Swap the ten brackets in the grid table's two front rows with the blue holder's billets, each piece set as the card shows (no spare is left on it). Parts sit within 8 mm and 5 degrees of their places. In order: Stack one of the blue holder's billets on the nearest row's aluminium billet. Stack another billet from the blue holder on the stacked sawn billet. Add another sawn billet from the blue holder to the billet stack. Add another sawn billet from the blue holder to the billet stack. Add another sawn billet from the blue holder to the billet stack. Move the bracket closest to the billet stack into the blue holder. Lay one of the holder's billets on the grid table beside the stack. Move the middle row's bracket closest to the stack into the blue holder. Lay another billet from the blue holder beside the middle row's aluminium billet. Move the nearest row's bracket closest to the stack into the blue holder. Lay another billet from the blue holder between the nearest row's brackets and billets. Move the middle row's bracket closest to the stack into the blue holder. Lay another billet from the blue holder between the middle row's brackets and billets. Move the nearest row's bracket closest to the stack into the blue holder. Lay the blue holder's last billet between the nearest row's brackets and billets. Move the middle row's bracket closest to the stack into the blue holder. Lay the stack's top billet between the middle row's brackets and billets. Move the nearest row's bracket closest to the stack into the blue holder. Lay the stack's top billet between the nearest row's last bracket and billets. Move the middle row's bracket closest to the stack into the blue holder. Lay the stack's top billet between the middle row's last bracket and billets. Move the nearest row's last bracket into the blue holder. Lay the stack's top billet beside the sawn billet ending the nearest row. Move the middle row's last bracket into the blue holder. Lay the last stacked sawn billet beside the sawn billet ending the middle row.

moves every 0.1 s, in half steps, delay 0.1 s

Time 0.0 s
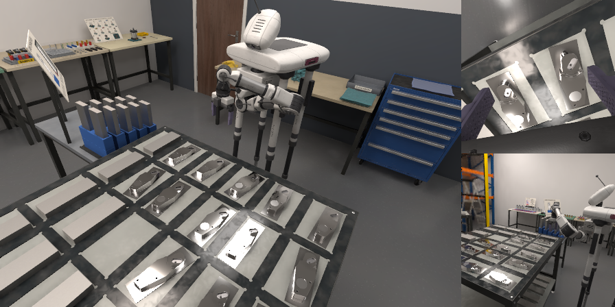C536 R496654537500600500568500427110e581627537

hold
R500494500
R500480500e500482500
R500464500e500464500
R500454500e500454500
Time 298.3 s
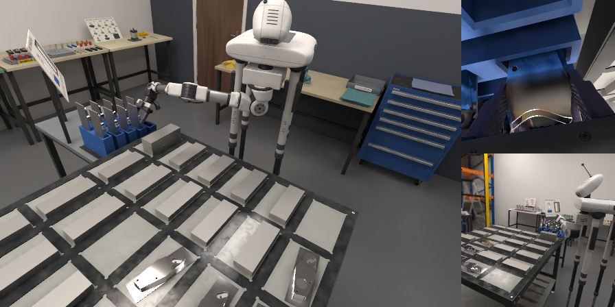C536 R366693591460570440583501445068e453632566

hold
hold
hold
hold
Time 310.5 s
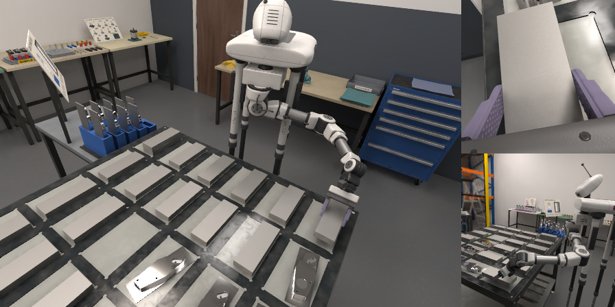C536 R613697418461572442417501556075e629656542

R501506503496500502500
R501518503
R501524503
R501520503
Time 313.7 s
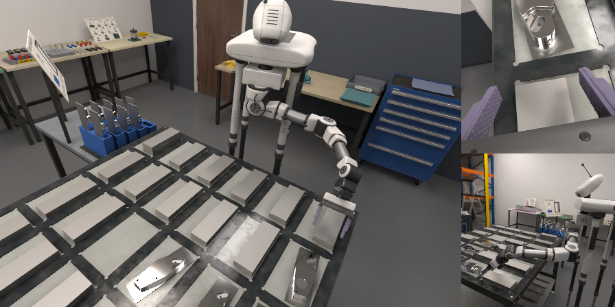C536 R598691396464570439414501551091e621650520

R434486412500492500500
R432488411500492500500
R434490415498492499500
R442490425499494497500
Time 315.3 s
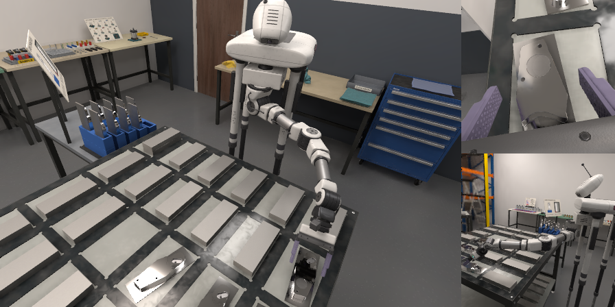C536 R574697364472571435409503542091e594651492

R500546500
R500526500
hold
hold
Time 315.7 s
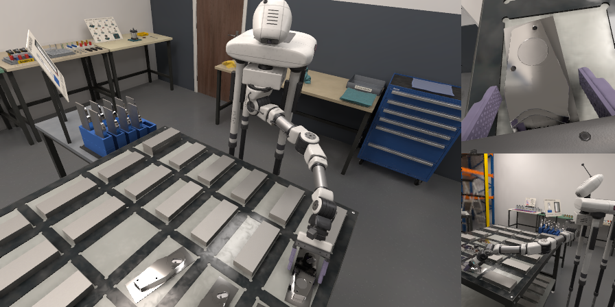C536 R574703364472571435409503542091e594654492

R500500500500500500460
R500500500500500500460
R500500500500500500460
hold
R500500500500500500460
R500500500500500500460
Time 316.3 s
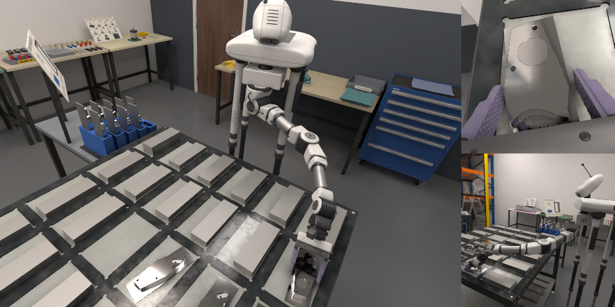C536 R574703364472571435409503542068e594654492

R500500500500500500490
R500500500500500500490
R500496500500500500490
R500484500
R500466500
R500448500
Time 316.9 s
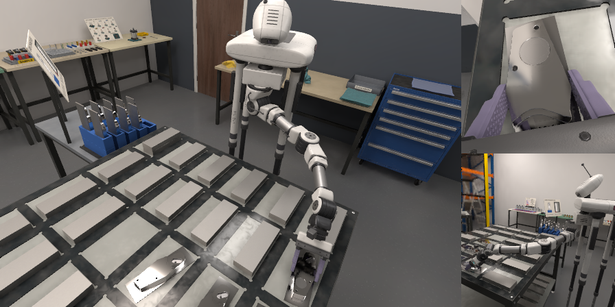C536 R574702364472571435409503542068e594653492

R501440503
R502460501
R502482501
hold
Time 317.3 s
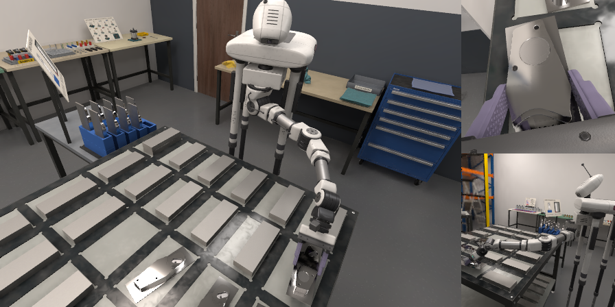C536 R574693364472571435409503542068e595649492

hold
hold
R500496500499500502500
hold
hold
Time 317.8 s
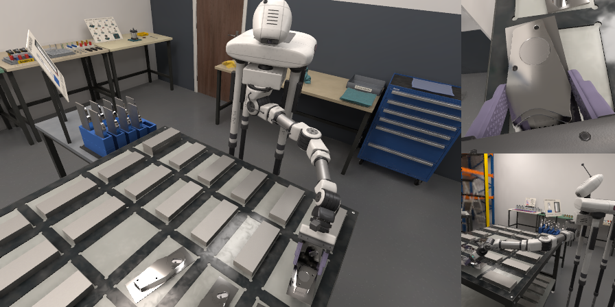C536 R574694364472571435409502542068e595649492

hold
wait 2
R501494503
R502492501
hold
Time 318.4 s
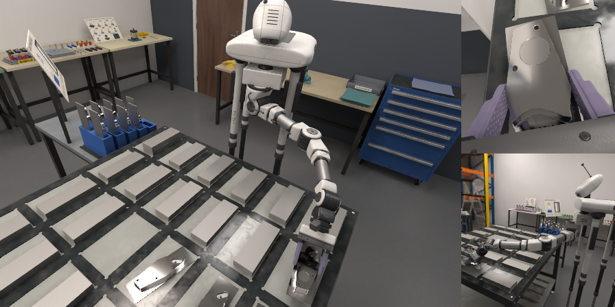C536 R574693364472571435409502542068e595649492

hold
hold
R493494510498504499500
R484492520497508498500
R470488540496514495500
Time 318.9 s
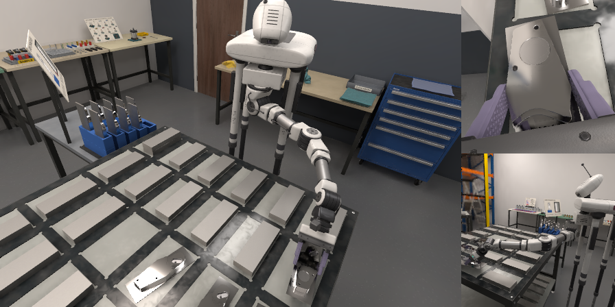C536 R573693365471571435410503544068e597649494

R458484556496520492500
R444480573494526491500
R433478585495530489500
R430478590495532487500
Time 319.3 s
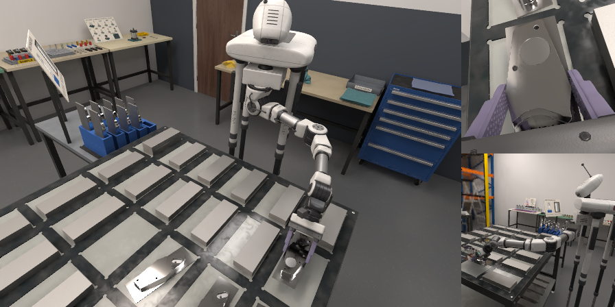C536 R563691378465571438419510557068e607645502

R428478592495534487500
R428478592496532485500
R428478592497532486500
R428478592497532486500
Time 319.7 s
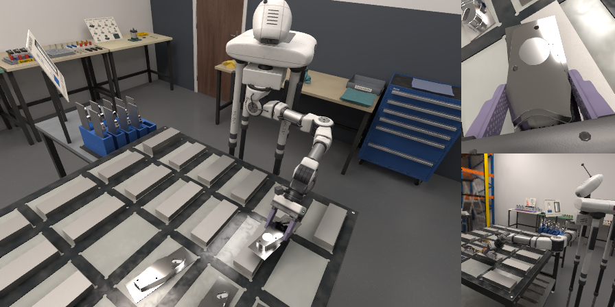C536 R547687397460573445436521574068e613639509

R431478591497532483500
R430480593495532482500
R430480593497530483500
R431480591498530482500
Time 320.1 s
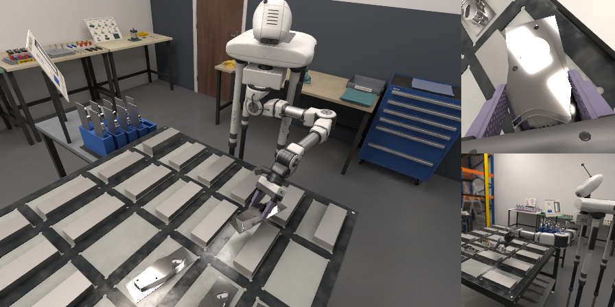C536 R531684417457578453458529586068e615631512

R431478591496530481500e487446498
R431478591495528482500
R431480591496528481500
R432480589495528479500
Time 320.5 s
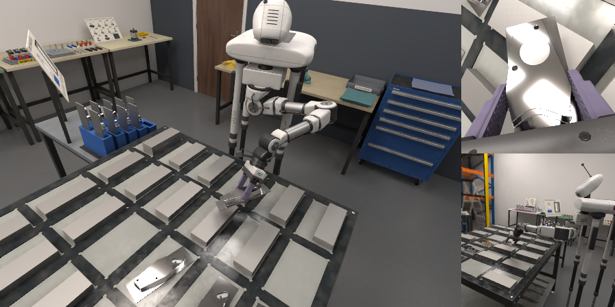C536 R516680436460583461482535592068e611620511

R432480589495526479500
R432478589495526479500e465484469
R432478589495526479500e461494462
R434480588492524480500e453498456
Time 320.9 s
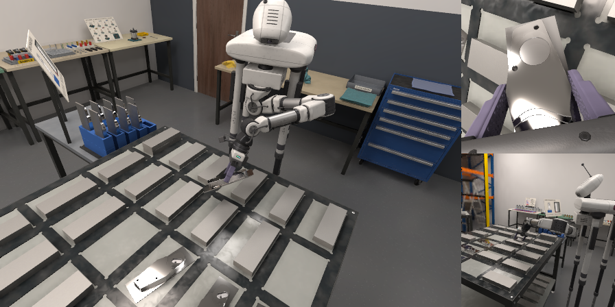C536 R501676455466587465506539592068e604614505

R434480588492524480500e440492453
R434478588492524480500e430498446
R435478586490524479500e419504441
R435480586490524479500e405498443
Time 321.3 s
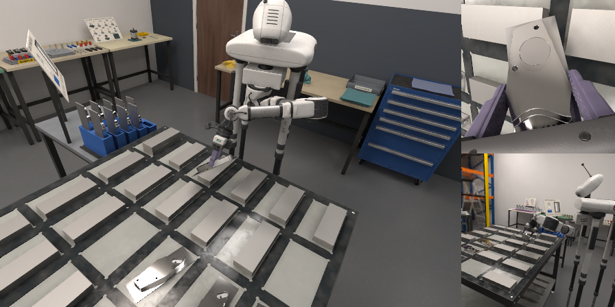C536 R486672474475590465529541586068e589614494

R435482586489524481500e392494449
R434480588489524481500e380496453
R434480588489524481500e365504457
R435480586486524481500e361488474
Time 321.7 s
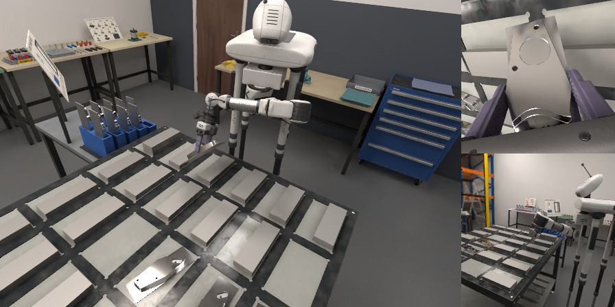C536 R472669493483591462550541576068e562613483

R433482585485524483500
R434482588485524483500e360460511
R434482588485524483500e353488514
R432482587485526483500e358494525
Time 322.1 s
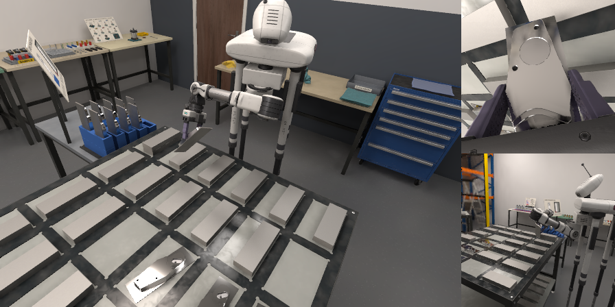C536 R457665511488589455569540561068e531608484

R433484585485526483500
R434484588484526484500
R432484589485526487500
R432486587485528487500
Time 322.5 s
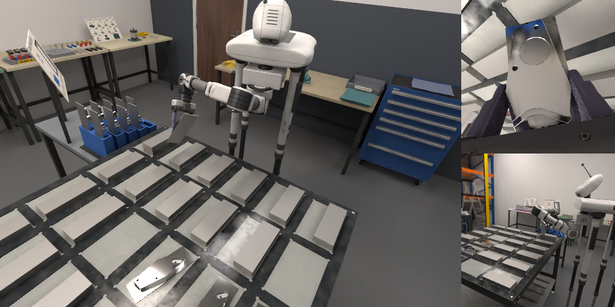C536 R441663530490585448583536542068e503603496

R432488587485528487500
R432492587485528487500e403502579
R432494589485528487500
R432498589483530489500
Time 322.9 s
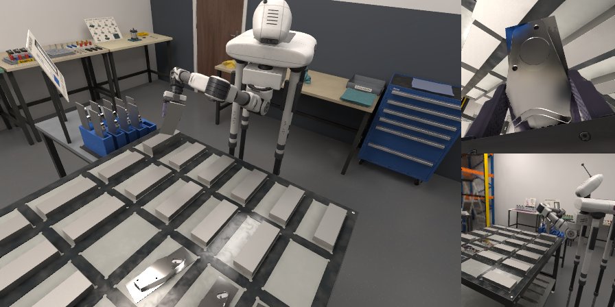C536 R426661549487580441593530520068e482602513

R431500588485532490500
R432504589486532488500
R432510589488530489500
R431516588487532491500e452516593
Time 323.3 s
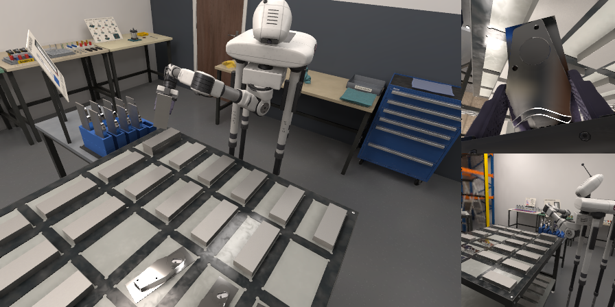C536 R411662568480575436598521495068e468605533

R431520588487532491500e459518593
R432524587490532491500e464526589
R430528586491534489500
R430530583491534489500
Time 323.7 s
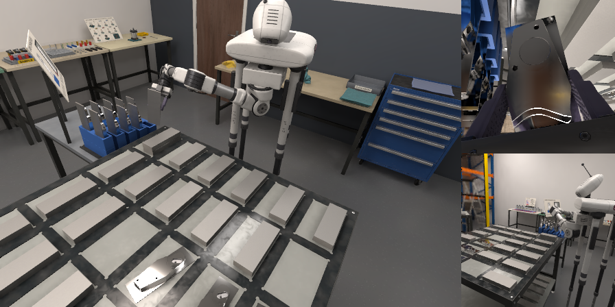C536 R395667587471571436595512471068e460611553

R431530581491532492500
R439526570493528493500
R449522557494522494500
R464514539498516496500
